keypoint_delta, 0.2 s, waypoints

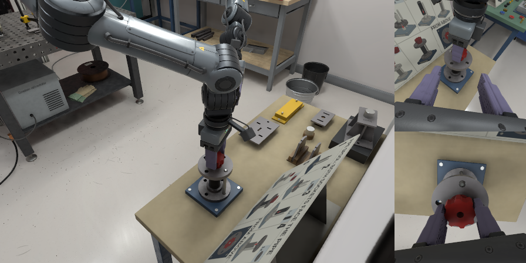R 43 534 520, -1 100 0, -46 0 -89, 46. L 73 435 667, -18 53 -83, -98 0 21, 62. Base. Camera 689, -1 64 77, 100 1 0

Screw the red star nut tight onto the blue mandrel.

R499501500518500473485500527 L500500500 B500500500
